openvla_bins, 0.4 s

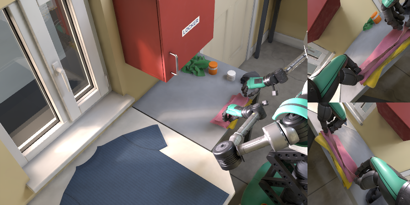R 530 -42 1823, -9 55 83, -97 -22 4, 5, tips 15 37 124, 21 57 125, 4 58 125, -12 57 122, -28 59 109. L 403 86 1721, -19 62 77, 65 66 -38, 0, tips 14 -38 125, 21 -51 126, 4 -52 125, -12 -52 122, -28 -54 109. Base. Camera 2169, -9 -67 -73

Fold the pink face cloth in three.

131 128 126 128 128 128 55 128 125 128 128 132 128 128 132 128 128 134 128 129 133 128 130 129 126 128 128 128 21 128 132 128 128 124 128 128 124 128 128 123 128 128 123 128 128 128 128
